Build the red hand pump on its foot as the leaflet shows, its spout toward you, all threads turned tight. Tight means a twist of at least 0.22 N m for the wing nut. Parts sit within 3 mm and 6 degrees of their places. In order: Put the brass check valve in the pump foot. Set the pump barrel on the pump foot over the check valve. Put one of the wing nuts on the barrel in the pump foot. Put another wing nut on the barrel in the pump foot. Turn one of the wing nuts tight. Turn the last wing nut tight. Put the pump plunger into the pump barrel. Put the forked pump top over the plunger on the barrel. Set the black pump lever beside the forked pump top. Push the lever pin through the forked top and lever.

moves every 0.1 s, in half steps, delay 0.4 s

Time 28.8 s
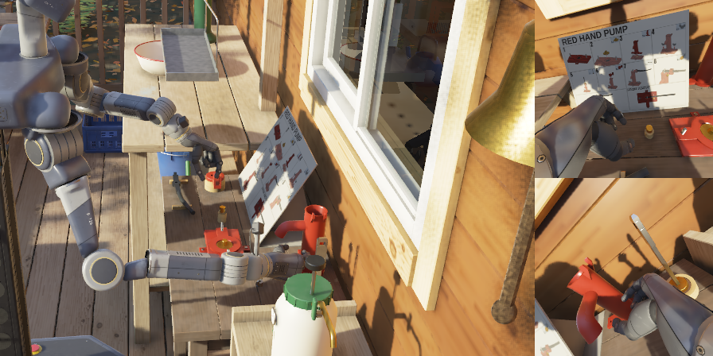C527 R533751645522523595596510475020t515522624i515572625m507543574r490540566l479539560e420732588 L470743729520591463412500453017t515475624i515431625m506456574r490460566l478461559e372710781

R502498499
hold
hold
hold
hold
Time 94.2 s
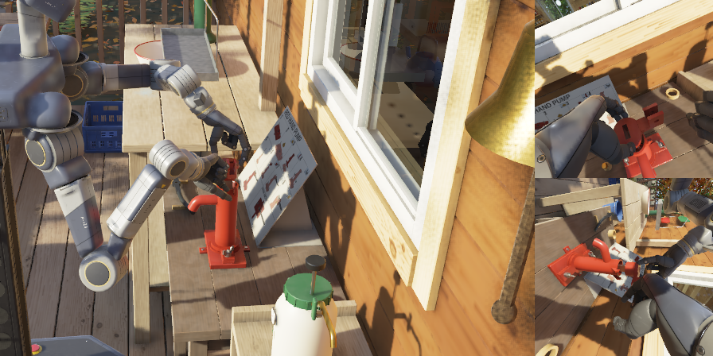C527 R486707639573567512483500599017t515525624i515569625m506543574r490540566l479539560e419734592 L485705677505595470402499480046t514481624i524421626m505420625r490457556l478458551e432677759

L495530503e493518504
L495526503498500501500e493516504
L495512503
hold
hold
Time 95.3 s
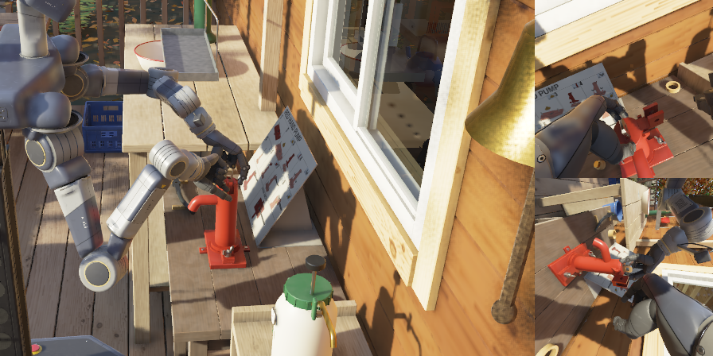C527 R486707639573567512483500599017t515525624i515570625m506543574r490540566l479539560e419734592 L485718677504595469402498480046t515481624i524421626m505420625r490457556l478458551e429684761

Ri503509498m500538510r499550518l491560519
Rm500519500r501527501l496539500
Rr501513498l500515495
Rt500503501i500497501m500495499r500501498l501490503 L494502502t502470491i498517497m501515496
R493498507501502502500t500512502i500489501m500489500r500492499l501492503 Lt500489498i499506499m501505499
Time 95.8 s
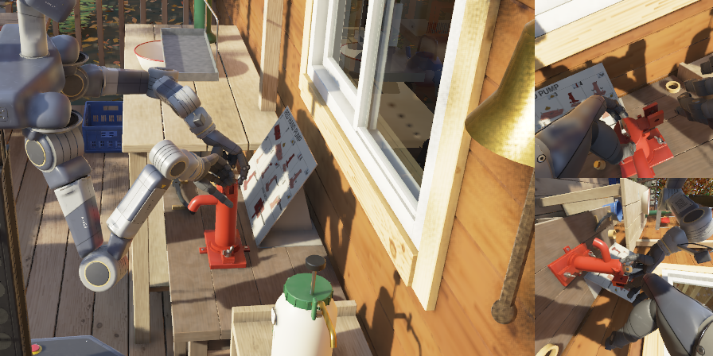C527 R486707639573567512483500599093t515490624i520603625m504593626r487586624l474575609e419734592 L485718677504595469402498480046t515481624i524421626m505420625r490457556l478458551e429684761

R489498512500504504500t500516501i500489500m500488500r500490499l501494503 L495498503t500501500i500499500m500499500
R488498515499504506500i500490499m500488500r500489500l501493501 L497482502t500502500i500498500m499498500
R490496514498504504500t499509499i500491499m500488500r500488500l500485501 L495460503t500504500i500498500m499498500
R487496513499504503500t499512500i500488500m500488500r500488500 L495442510501500497500t500505500i500496500m500497500
R485498517500506504500t500513500i500487500m500488500r500488500l500489500 L495440522t500514500i500489500m501489500r500502503l501502502e495470515
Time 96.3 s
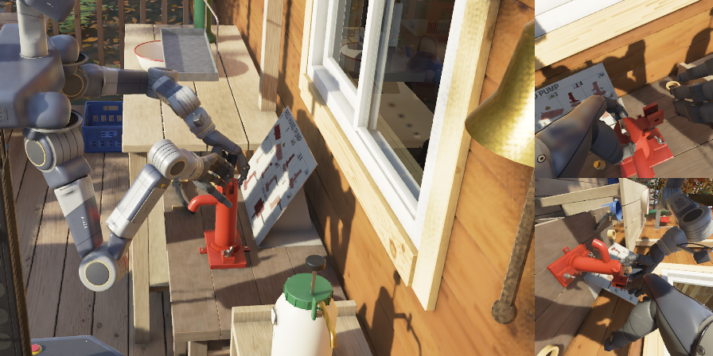C527 R485707640573568512484500599087t516495625i521597626m504596625r488597622l472591608e419734592 L485718677504595469402498480047t515481624i524419625m505419625r490457556l478458551e429684761

R473498536500514514500t500512500i500487500m500488500r500488500l500496500 L494456551500498496500t500515500i500488500m501488500r500502506l500501503e474482538
R461498558500522522500t500510500i500488500m500489500r500489500l500496500 L494476577497496492500i500493500m501492500r500501504l501502506e450504560
R455500571501526523500t500509500i500495500m500495500r500495500 L493488597495496489500i500499500m501499500r500501503l500501503e429520571
R457502575501528523500t500503500i500495500m500497500r500496500 L491488605497496488500t500501500r500500502l500500502e417524571
R457506575502528522500t500503500 L492488607497496488500l500500502e410526564
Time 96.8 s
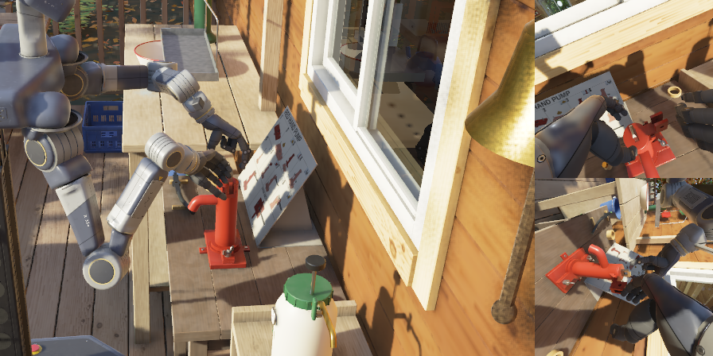C527 R482707644569572507490500599050t515514624i521579625m504578625r488579622l472575609e420734593 L485706681506595470402500480065t515491624i524411626m505411625r490458557l478459552e429679762

R459512573505528523500t500503500m500498500 L493490604497496488500r500500502e408528553
R463516576507528522500t501512498i500494499m500496499 L493492604497496488500r500500502e402530548
R466520576508528521500t500501500i501500500m500500499 L493490604497496488500r500500502l500500502e403530538
R467526578509530518500i500501500m500501500 L493490604497496488500r500500502e407528526
R469530579511530517500 L492490602497496488500l501500501e413530515
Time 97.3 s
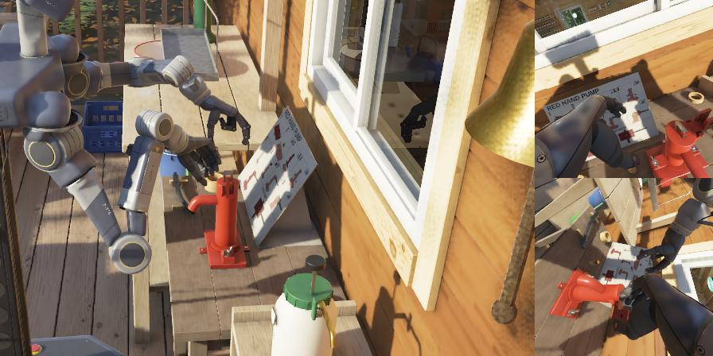C527 R470709663552585493515499599032t515523624i521569625m504570625r488570622l472572609e432729601 L484703708517593467403509476077t514499624i524407626m506408625r490459562l478460557e410683780

R473536581512530516500 L492490600497496488500l501501501e423526509
R476540582514530515500 L494492591498496489500r500501501e434524504
R478542581513530513500 L496494569499496491500e455516500
R479542579513530513500 L496496543498498494500
R479544579515532512500 L497496518
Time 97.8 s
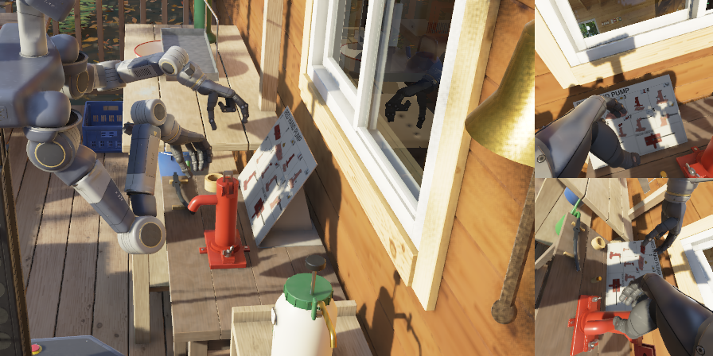C527 R461716685533594488542497591029t515525624i521569625m504569625r488570622l472572609e437727616 L482701737529589465406520472076t514499624i524407626m506408625r490459565l478460559e385691788

R479544579515532512500
R479544579515530512500 L499498498
R479542579515530512500
R479544579515530512500
R479544579515532512500
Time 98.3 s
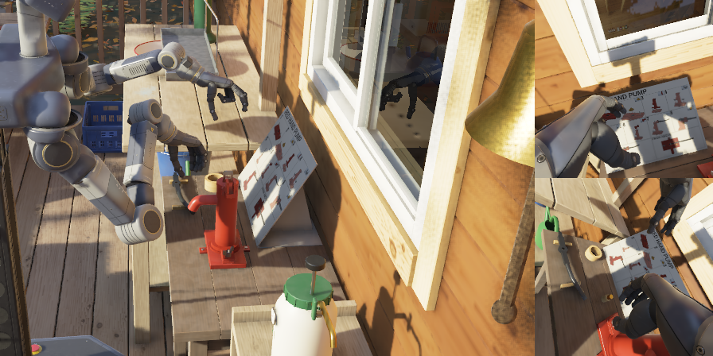C527 R455728707518598492567494574030t515525624i521569625m504569625r488570622l472572609e433728630 L482699751535586464408525470076t514499624i524407626m506408625r490460566l479461560e373695789

R479542579515532512500e487482554
R479542579515530512500e485478555
R480542577515530512500e480478555
R480538569514528510500
R484528553511522507500 L498498497
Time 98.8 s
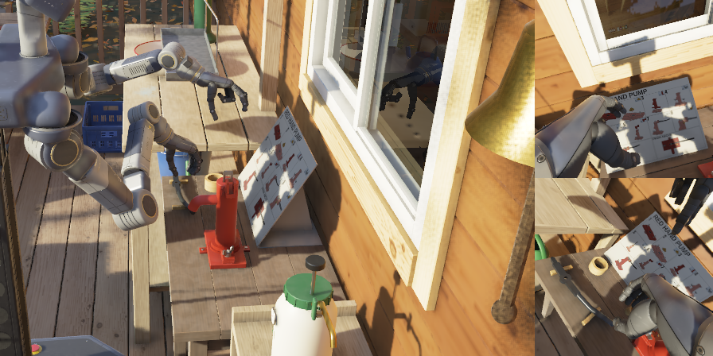C527 R449741730505600501586495551030t515525624i521569625m504569625r488570622l472572609e428726644 L482700751535587464408525470076t514499624i524407626m506408625r490460566l479461560e373695789

R489518535508514505500
R495508515504506502500
R497502502
R499498498
hold
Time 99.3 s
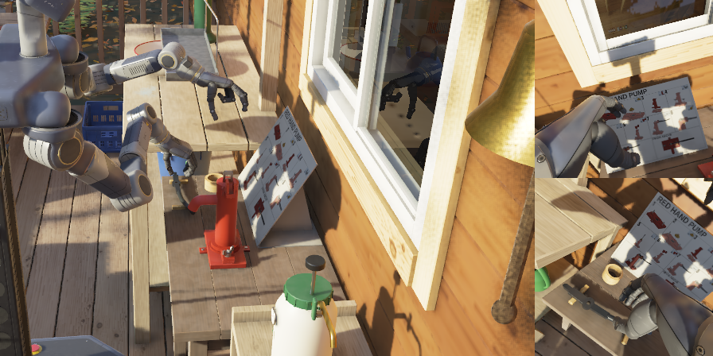C527 R444751749497599511596499528030t515525624i521569625m504569625r488570622l472572609e423721658 L482700751535587464408525470076t514499624i524407626m506408625r490460566l479461560e373695789

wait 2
R500498496 L498498497
hold
R500498496
hold
L498498497
hold
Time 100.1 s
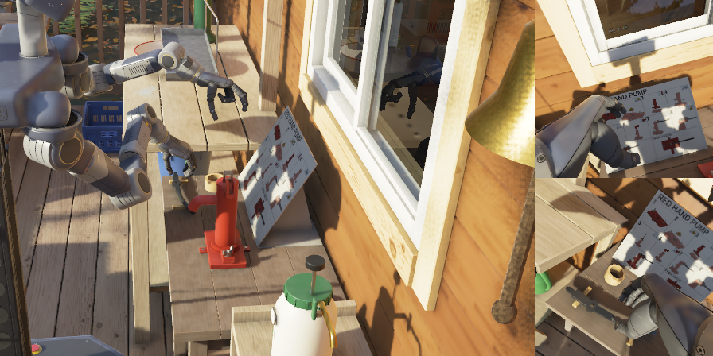C527 R444752751497599512596500527030t515525624i521569625m504569625r488570622l472572609e422720660 L482700751535587464408525470076t514499624i524407626m506408625r490460566l479461560e373695789

Re509492499
Re523484499
Re532478499
Re535474499
Re533472500
Re532470501
Re527472502
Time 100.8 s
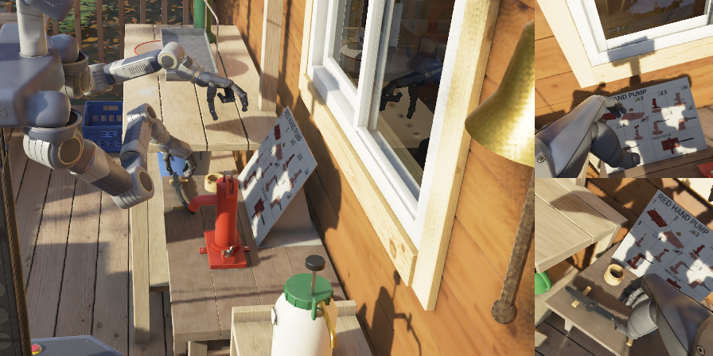C527 R444752750497599512596500527030t515525624i521569625m504569625r488570622l472572609e424718659 L482699751535587464408525470076t514499624i524407626m506408625r490460566l479461560e373695789

hold
hold
hold
R500512496
R501530494
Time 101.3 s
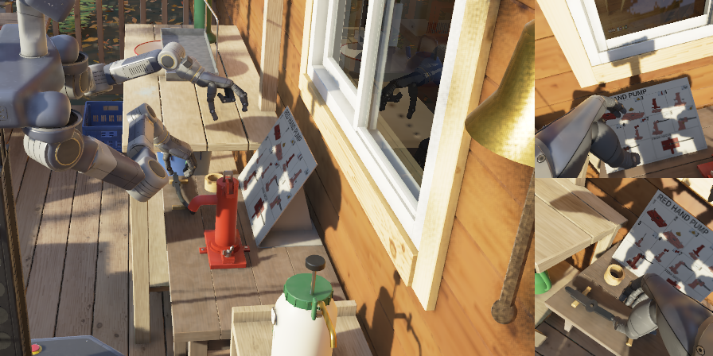C527 R444752750497599512596500527030t515525624i521569625m504569625r488570622l472572609e433711659 L482700751535587464408525470076t514499624i524407626m506408625r490460566l479461560e373695789

R501546494
R500554496
R500552496503502501500
R498544497
R499532498500500500500e496502500
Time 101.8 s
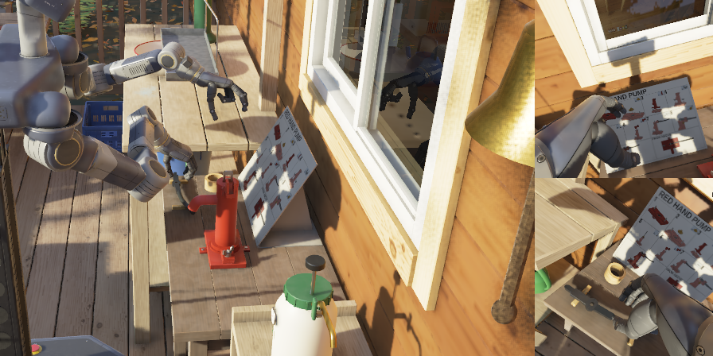C527 R444755750497599512596500527030t515525624i521569625m504569625r488570622l472572609e433712658 L482699751535587464408525470076t514499624i524407626m506408625r490460566l479461560e373695789

R499524498e498498504
R499510498
hold
hold
Rt500504500i500497500m500496500r500496500l500496500
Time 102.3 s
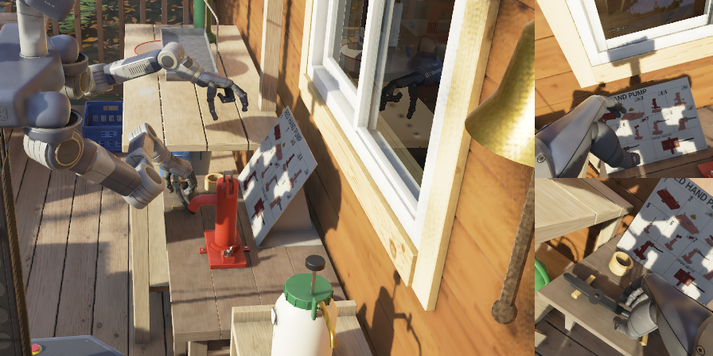C527 R444768750496599513596500526030t515525624i521569625m504569625r488570622l472572609e430716657 L482699751535587464408525470076t514499624i524407626m506408625r490460566l479461560e373695789

Rt500505500i500496500m500495500r500495500l500495500
Rt500505500m500495500r500495500l500495500
Rt500505500i500496500m500495500r500495500l500494500
Rt500504500i500496500m500495500r500495500l500495500
Rt500504500i500496500m500495500r500495500l501494500
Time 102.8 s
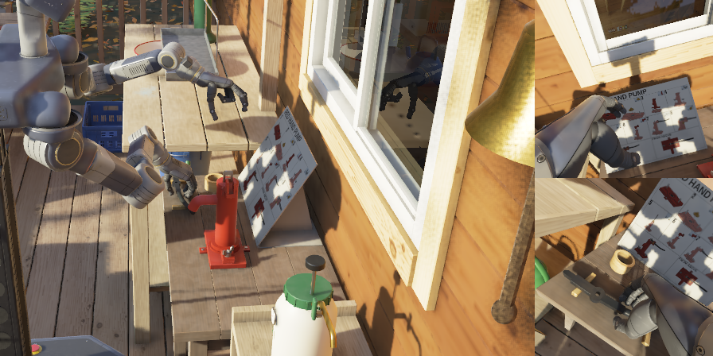C527 R444769750496599513596500527027t515526624i521568625m504568625r488568622l472570609e430716657 L482699751535587464408525470076t514499624i524407626m506408625r490460566l479461560e373695789

Rt500504500i500496500m500495500r500495500l501494500
Rt500500499i500496500m500495500r500499500l500494500
Ri500496501m500500499l500495500
Rt500500499i500496500l500495500
Ri500494500m500501499l500496500
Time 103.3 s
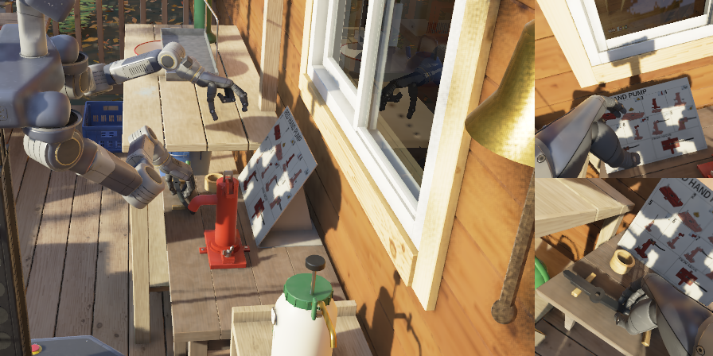C527 R444769750496599513596500527014t515532625i521562625m504560625r488561622l472562609e430716657 L482699751535587464408525470076t514499624i524407626m506408625r490460566l479461560e373695789

Rt500501500i500498499r500499500l500499500
Rt502516495i500491497m500496499r500497499l501499499
Rt504532487i499484493m500491497r500495498
Rt505540479i499479489m501489495r500494498l501498499
Rt505538480i499478489
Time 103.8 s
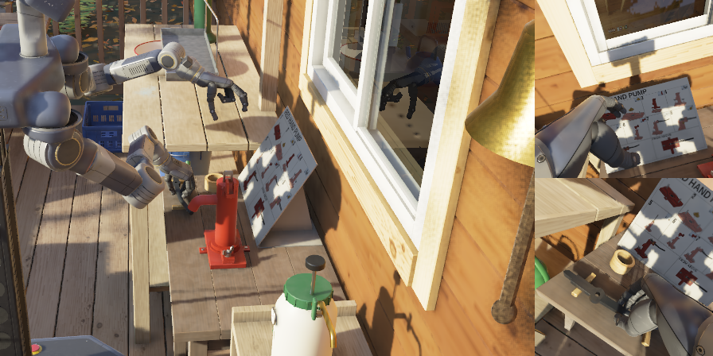C527 R444769750496599513596500527013t515530624i521557626m504559625r488560622l472555610e430716657 L482700751535587464408525470076t514499624i524407626m506408625r490460566l479461560e373695789

Rt504538481i499477489m501490496l500499500
Rt504537481i500476489m500489495r501495498l500499500
hold
hold
Lt501501500i499498500m500506499
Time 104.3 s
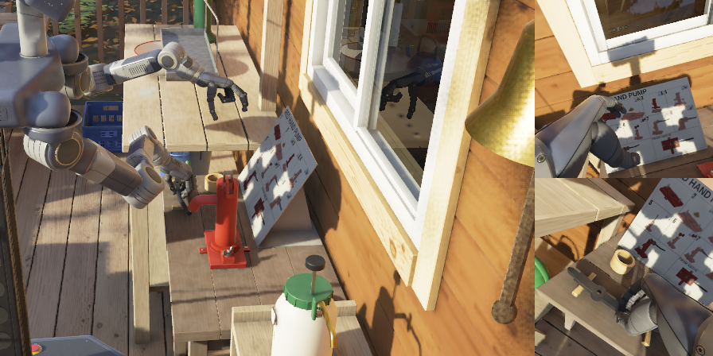C527 R444769750496599513596500527008t516534623i519557625m505557624r487557621l473554609e430716657 L482699751535587464408525470076t514499624i524407626m506408625r490460566l479461560e373695789

Lt500506500i496494500m499523491
Lt500510500i493490499m499544470
Lt500512499i493490498m500541455
Li495493498
hold
Lm501502493
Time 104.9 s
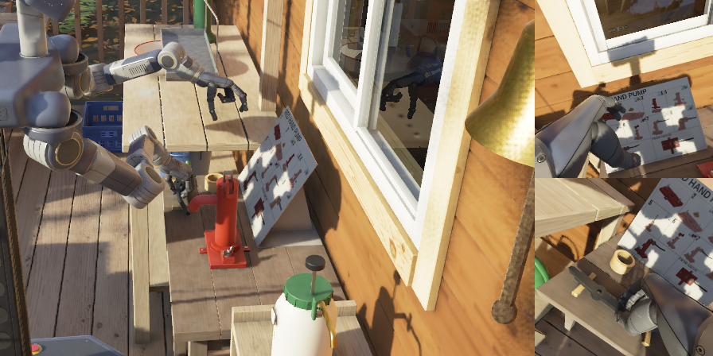C527 R444769750496599513596500527008t516534623i521557626m504557625r488557621l473554609e430716657 L482699751535587464408525470074t515502624i522403626m506423621r490460566l479461560e373695789

Lm500500495
R499496498t502537481i498475488l500499500 Lt500492501i500504501
R499482498 L498500497t500484502i500512502
R499466498 L498502494t500485501i500513502
R501444494 L498504494t500488500i500514501
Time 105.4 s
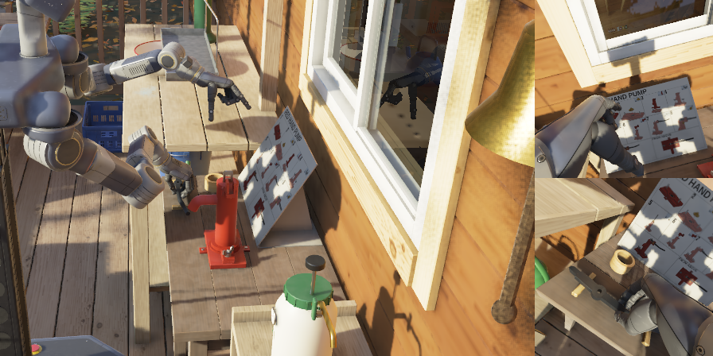C527 R444769750496599513596500527008t517534623i521557626m504557625r488557621l473554609e430716657 L482699751535587464408525470072t515512623i515394624m506457578r490460566l479461560e373695789

R502430485501498497500 L497504495t500490500i500511500
R506428465502498492500 L497502495498498501500t500487500i500510500
R512432445504496488500e531504456 L497502495t500487500i500510500
R517432430503494486500e536506441 L497504492t500490500i500511500
R519428422502492485500t501537481l501498499e534508438 L498504494t500493500i500511500
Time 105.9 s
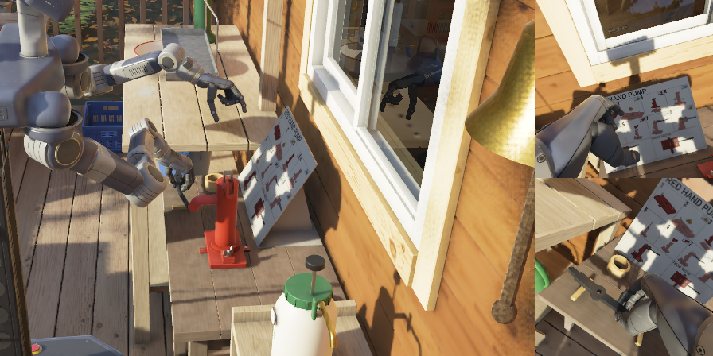C527 R445761749497599513596500527008t516534624i522557626m504557625r488557621l473553609e432715657 L482700750535587464408525470046t515495625i515410626m506456575r490460566l479461560e373695788

R520426419504492483500e530508436 L497504495t501492499i501509499m500500499r500500499l500500499
R520426419504494483500e528504435 L497502495t500500499i500503500m501500500r500499500
R520428419504494483500e524500437 L497502495498500501500t500493498i500510498m500500499
R520428419503492482500l500500501e524498437 L497502495t501482495i502521494m500500497r500499498l500499498
R520430416502494477500e520496435 L498504497t500496500i500505499m499500500r500501500l500499500
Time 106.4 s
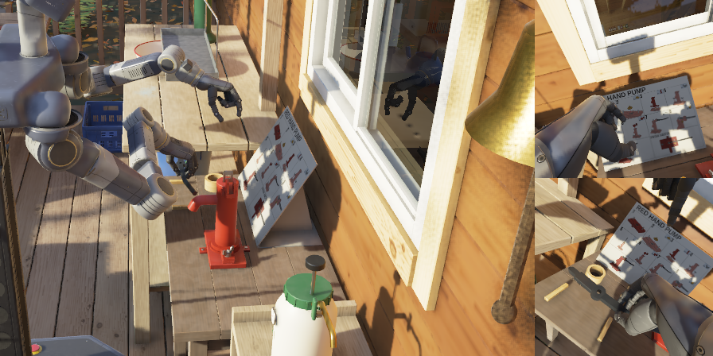C527 R449742733508598516594487531008t516534624i522557626m504557625r488557621l473553609e440716644 L482702749535586464408524469023t515479625i515426626m506457574r490460566l479461560e373696788

R522432415504496473500e517494430 L498504497500498500500t500506502i499492502m500500501r500501501l500500501
R520438416505496471500e514496425 L497502495
R521444418505496466500e509496421 L496502493
R519452429506498468500e502496425 L497504495
R516462443503500472500e499496434 L497510492498500501500
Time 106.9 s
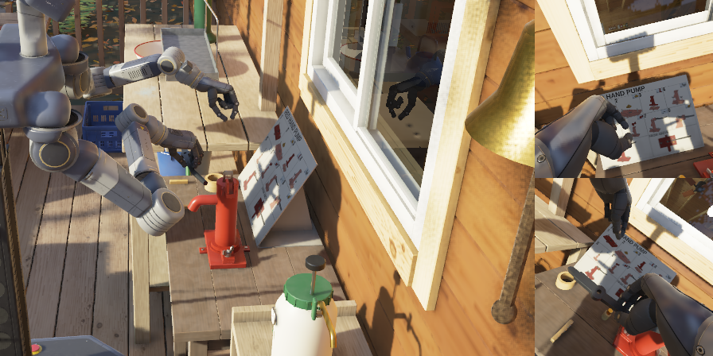C527 R456723711525595521588469536008t516534624i522557626m504557625r488557621l473553609e446717627 L482703749534586463408523469004t516467622i517441623m506457573r490460565l478460558e373697788

R511474458503500479500e496494448 L493540478493496504500
R507482467504500483500e494496454 L488574463491492508500
R511482462504500481500e492494446 L487592454489490509500
R516476450503500475500e487488428 L485596450488490510500
R522472434504500469500e477480401 L485594450486490509500
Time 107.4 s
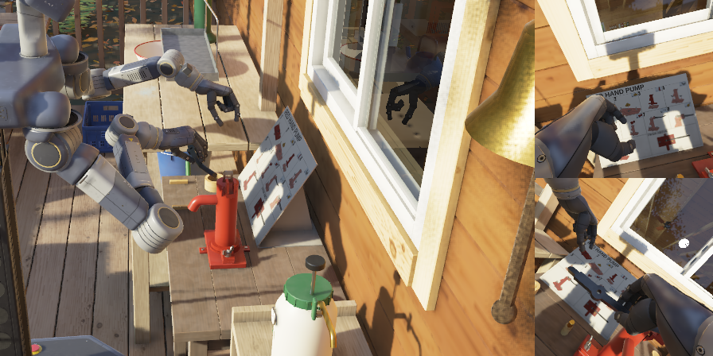C527 R462710693550583525575444536008t516534624i522557626m504557625r488557621l473553610e448715607 L481706747534586462408522467020t515478625i515429626m506457574r490460566l478461560e372699787

R529472422506500465500e462466377 L485594450486490509500
R535474414506500465500e444452363 L486592452488490510500
R540478406506500465500e424440361 L488584455489490509500
R545486403506500468500e406436375 L489564467493492507500
R548492403505500471500t500537481m501489494r500497499l500499499e400438398 L491542478496496505500
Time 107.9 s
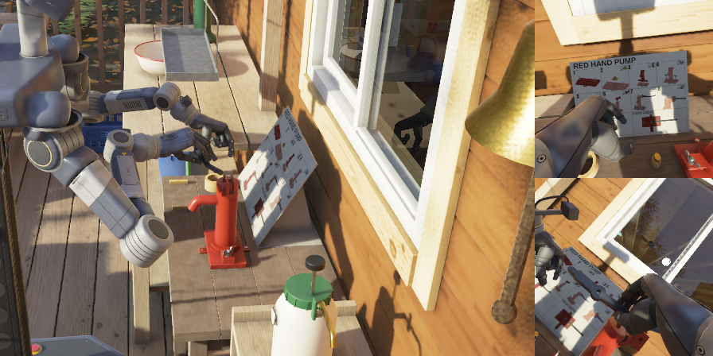C527 R468704680567568528560427533008t516534624i522557626m504556625r488557621l473553610e444713588 L478731735531584455410510457020t515478625i515429626m506457574r490460566l478461560e370714778

R547494406506502472500e406446422 L495520489497498502500
R544498413506500475500e417460448
R538506429504498481500e441470466
R531516445503498486500
R522520467502500492500
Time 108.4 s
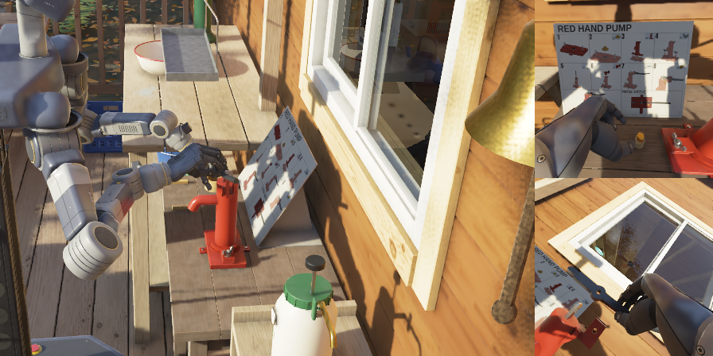C527 R481699654584544532535411529008t516534624i522557626m504556625r488557621l473552609e423697554 L475749725528582450413500451020t515478625i515429626m506457574r490460566l478461560e366726767

R513520483500500496500 L498500501
R505510492
R501502497500500500500
hold
hold
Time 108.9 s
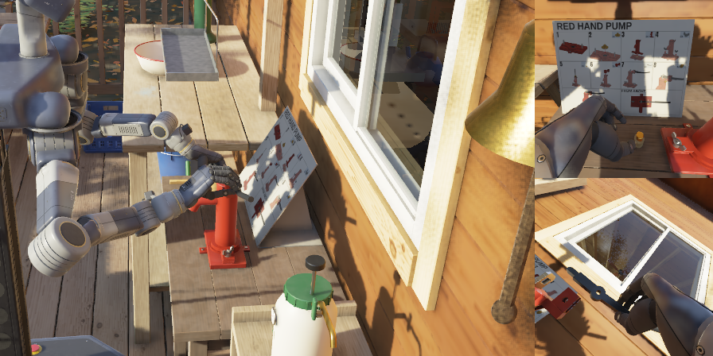C527 R490703639589531533523406527008t516534624i522556626m505556625r487557621l473553609e409690546 L475749725528582450413500450020t515478625i515429626m506457574r490460566l478461560e366727767

Rr501496499l501498499
hold
R497496502 L497498502
R495496503 L498498504
hold
L498500501
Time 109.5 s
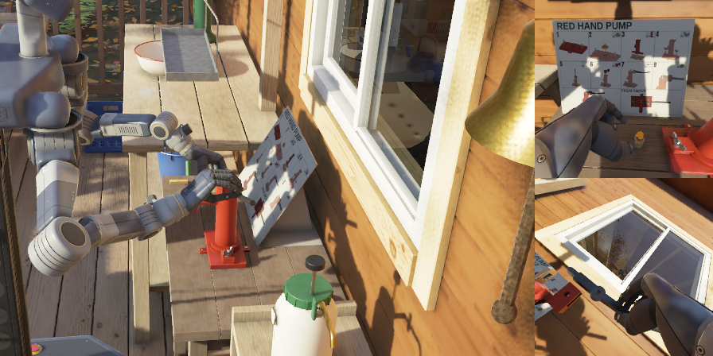C527 R491704639589531534522406527008t516533624i522556626m505556624r488557621l474552609e409690546 L475749725528582450413500450020t515478625i515429626m506457574r490460566l478461560e366727767

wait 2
R500502500506506501500t498532485i498479491m500491495l501500500 L502516489
R502508499511512502500t498529488i498481492m500492496 L509534477
R502510499509510504500t497526489i499483493r500497499 L516546469
R498510501t498524490i501484493m500493496l499501500 L517550468
R498510501500500500500t499525490i497487494m500494497 L513542475e512516478
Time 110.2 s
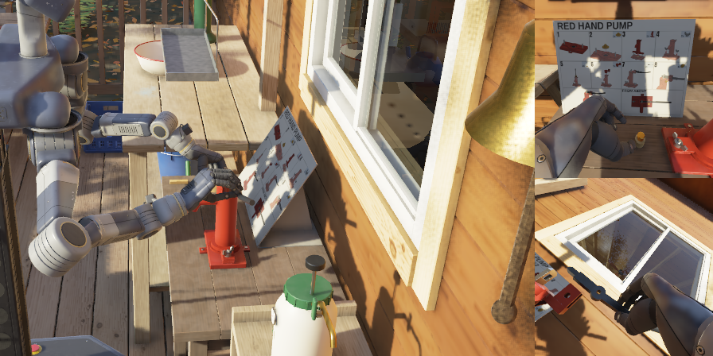C527 R490704639589531534522406527008t516533624i522556626m505556624r488557622l474552608e409691546 L475750726528582450413500450020t515478625i515429626m506457574r490460566l478461560e366726767

R501510502t500524491i499488495m500495497 L506528484e509508487
R506506501t500523492l499501500 L502514492
R507504503499500498500t499522492
R503506501500500488500i499488495m500495498r500498499
R497510499502500477500t500522492
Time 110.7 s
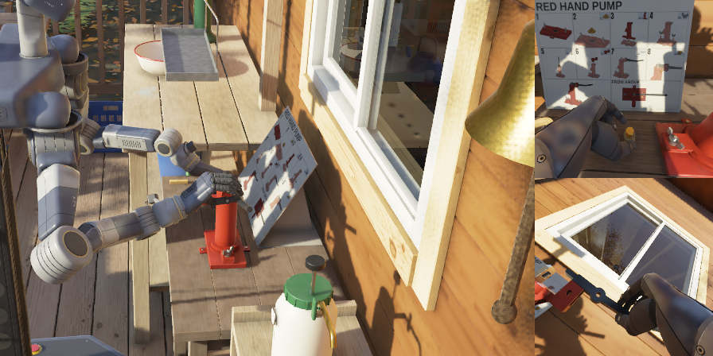C527 R491707639590531530526406520009t513532624i521555625m504556624r488556622l474553608e409697548 L479761719528582450413500451020t515478625i515429626m506457574r490460566l478461560e369732760

R494514499502500473500l500501500
R493518500502500473500i499489496
R492518503502502477500t500521493
R492514505501502483500 L498498501
R493508504499500491500
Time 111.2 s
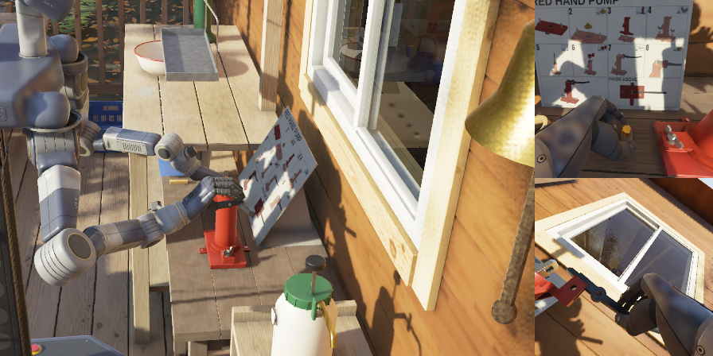C527 R492709639592523530518404520009t514532624i521556625m504556624r488556621l473554608e410700550 L480763718528582450413500450020t515478625i515429626m506457574r490460566l478461560e369732759

R495506503t501522492l499501500
hold
R497500499
hold
hold
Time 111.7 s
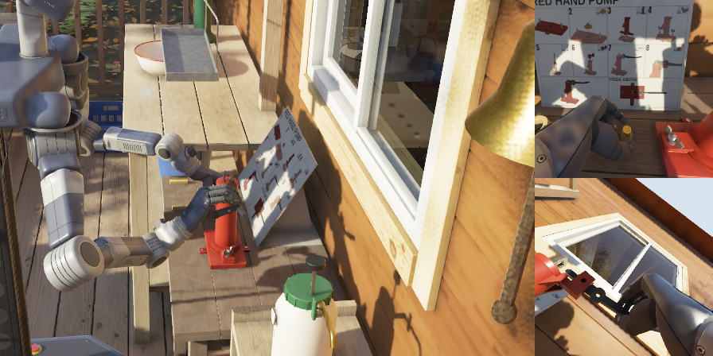C527 R491713640595506530500402519009t513531624i520555625m504556624r488556621l473555608e413706554 L480763718528582450413500450020t515478625i515429626m506457574r490460566l478461560e369732759

hold
R496496505503500505500
R495496508505500511500
R494496506
hold
hold
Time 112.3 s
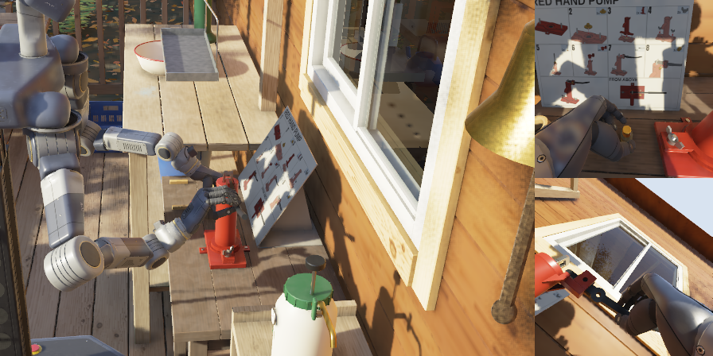C527 R491714640595506530500402519009t514531624i520555625m504556624r488556621l472556608e413706554 L480763718528582450413500450020t515478625i515429626m506457574r490460566l478461560e369732759

hold
hold
R497498502502500503500t502522492i500490496m501496498r501499500
R496498505503498505500
R495496510502498503500
